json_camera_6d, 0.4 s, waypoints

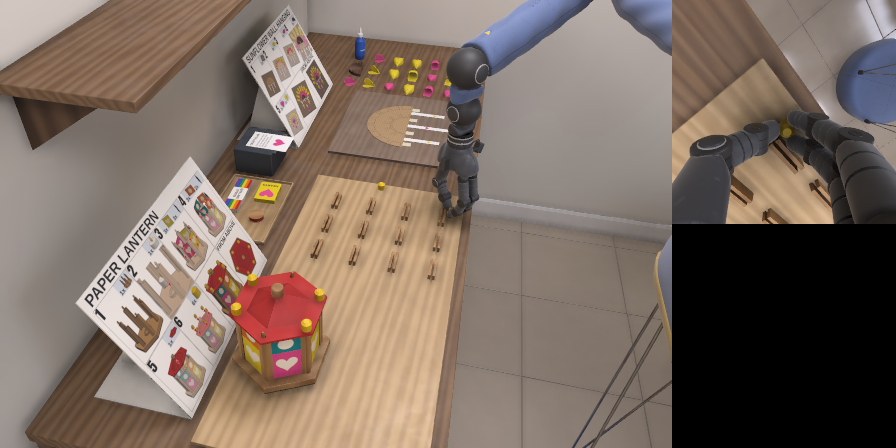R 291 -46 1479, 2 80 60, 58 49 -66, 7, tips 0 -16 177, 15 13 179, -15 14 179. Base. Camera 1742, 1 -77 -64
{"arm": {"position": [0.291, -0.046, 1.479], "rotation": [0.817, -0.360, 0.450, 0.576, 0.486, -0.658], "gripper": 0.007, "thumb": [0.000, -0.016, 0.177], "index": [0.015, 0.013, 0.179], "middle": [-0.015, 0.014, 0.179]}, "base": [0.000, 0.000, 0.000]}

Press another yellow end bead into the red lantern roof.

{"arm": {"position": [0.292, -0.044, 1.480], "rotation": [0.817, -0.361, 0.449, 0.576, 0.479, -0.663], "gripper": 0.000, "thumb": [0.000, -0.007, 0.173], "index": [0.015, 0.008, 0.176], "middle": [-0.015, 0.009, 0.175]}, "base": [0.000, 0.000, -0.001]}
